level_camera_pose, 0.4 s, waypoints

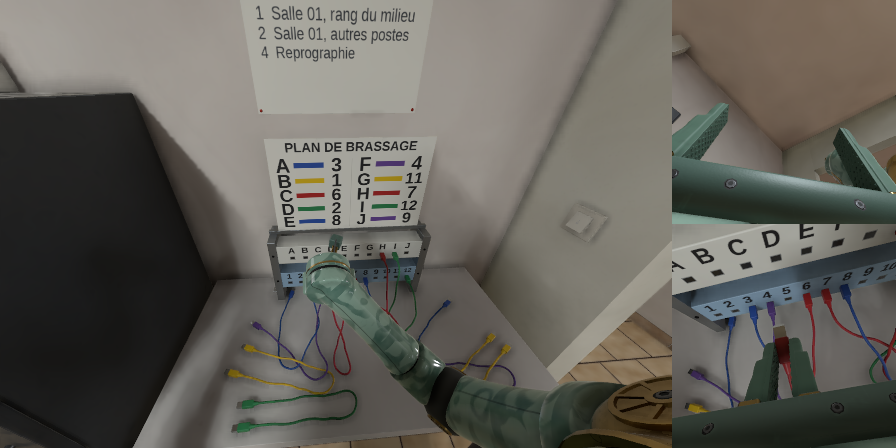R -16 440 412, -2 76 66, 100 -3 6, 13. L -390 165 -78, 13 -99 6, 78 6 -63, 110. Base. Head -25 32. Camera 1467, 0 53 85, 100 0 0
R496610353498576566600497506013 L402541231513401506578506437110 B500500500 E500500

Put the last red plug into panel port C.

R488611371496586551600500507000
